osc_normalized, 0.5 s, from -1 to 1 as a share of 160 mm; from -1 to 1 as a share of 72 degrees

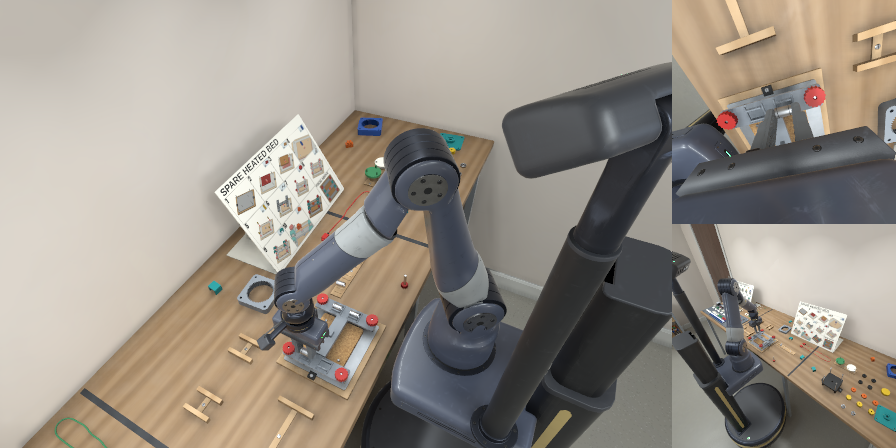R 354 198 898, 1 0 -100, 100 1 1, 24. Base. Camera 13 554 1753, 39 -60 -70, -87 -49 -6

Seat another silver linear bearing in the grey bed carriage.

[0.009, -0.001, -0.064, -0.001, 0.000, -0.007, 0.68, 0.000, 0.000, 0.000]
